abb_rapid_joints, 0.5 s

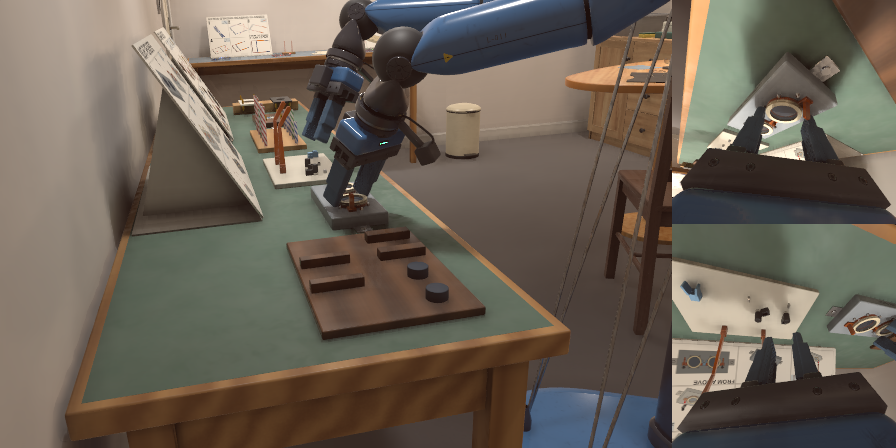R joints 25 3 86 24 -70 -54, 521 -327 83, 45 21 -87, -42 91 0, 26. L joints -30 17 60 17 -53 -38, 521 -97 41, 24 -41 -88, 87 50 1, 52. Torso joints 815. Base. Camera 723 731 302, -20 -92 -35, -97 23 -4
T_ROB_R: MoveAbsJ [25.1,3.3,85.8,24.1,-70.3,-54.5], vmax, fine, tool0;
T_ROB_R: g_MoveTo 25.9;
T_ROB_L: MoveAbsJ [-29.7,17.4,59.7,17.3,-53.0,-37.9], vmax, fine, tool0;
T_ROB_L: g_MoveTo 51.6;
Set_torso [814.9];
Set_base [0.0,0.0,0.0];

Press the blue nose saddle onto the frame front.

T_ROB_R: MoveAbsJ [27.8,3.8,84.8,22.9,-68.4,-50.8], vmax, fine, tool0;
T_ROB_L: MoveAbsJ [-29.3,15.7,65.7,16.3,-57.0,-36.2], vmax, fine, tool0;
Set_base [-0.1,-0.1,0.0];
